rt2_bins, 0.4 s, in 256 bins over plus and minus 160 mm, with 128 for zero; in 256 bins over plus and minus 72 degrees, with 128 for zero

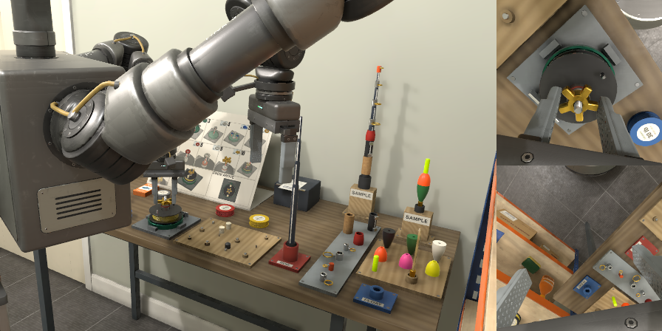R 355 -269 314, -1 0 -100, 26 97 0, 110. L 402 210 72, 0 0 -100, -86 51 0, 39. Camera -159 -835 561, 60 73 -31, 78 -62 4

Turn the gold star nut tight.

0 128 128 128 128 128 128 0 128 128 128 127 128 128 139
